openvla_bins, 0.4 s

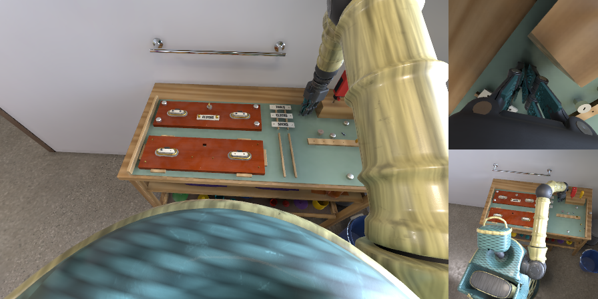R 399 -189 948, 0 56 83, 39 76 -52, 8. Base. Camera 700, 0 -57 -82

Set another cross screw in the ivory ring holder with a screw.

128 119 116 128 127 127 0 128 128 128
